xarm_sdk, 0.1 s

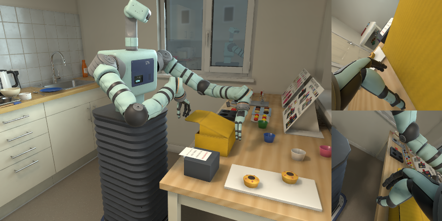R 285 60 139, -14 -1 -99, 22 97 -4, 28, tips 13 18 104, 18 57 105, 3 60 105. L 573 108 77, 9 1 -100, -17 98 -1, 81, tips 13 11 103, 18 -88 105, 3 -90 105. Base. Camera 844 -943 515, -53 80 -29, 84 55 -2
right.set_servo_cartesian([284.9, 59.5, 138.9, -177.5, -7.7, 166.7])
right.set_gripper_position(296)
right.move_thumb(12.9, 17.6, 104.5)
right.move_index(17.5, 57.0, 105.1)
right.move_middle(3.4, 59.6, 105.0)
left.set_servo_cartesian([573.1, 108.3, 77.0, -179.7, 4.9, -169.9])
left.set_gripper_position(850)
left.move_thumb(12.8, 10.7, 103.1)
left.move_index(18.0, -88.1, 104.6)
left.move_middle(3.3, -89.6, 105.3)
base.move(0.0, 0.0, 0.0)

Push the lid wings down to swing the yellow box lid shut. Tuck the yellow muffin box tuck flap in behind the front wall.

right.set_servo_cartesian([285.1, 59.3, 138.7, -177.4, -7.7, 166.7])
right.set_gripper_position(217)
right.move_thumb(12.9, 21.6, 104.5)
right.move_index(17.5, 52.9, 105.1)
right.move_middle(3.4, 54.6, 105.0)
left.set_servo_cartesian([573.2, 108.4, 76.7, -179.7, 4.9, -169.9])
left.set_gripper_position(847)
left.move_thumb(12.8, 10.8, 103.1)
left.move_index(18.0, -89.4, 104.1)
left.move_middle(3.3, -89.2, 105.2)
